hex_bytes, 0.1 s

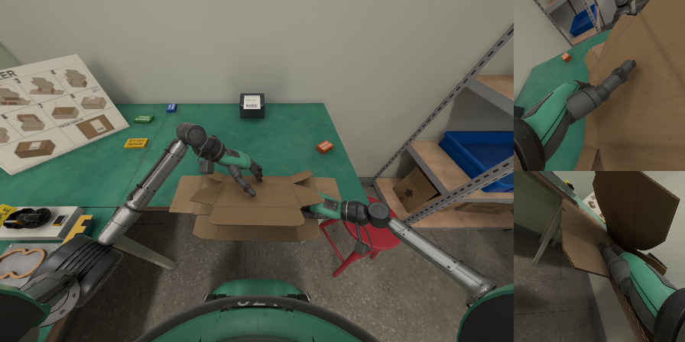R 156 563 250, -39 90 18, -82 -43 39, 30, tips 55 104 74, 27 143 97, 4 154 102, -18 145 97, -40 123 85. L -49 457 305, 1 99 -15, -94 -4 -33, 39, tips 111 -56 59, 19 -110 122, 4 -109 125, -12 -107 121, -29 -103 103. Base. Head 0 46. Camera 1309, 0 79 62, 100 0 0

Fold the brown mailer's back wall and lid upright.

800800800800800800D9780080080080080080080080080080080080080080080081F80C7DB8478E0769C0F800800800800800800800800800800800800800800800800800800800800
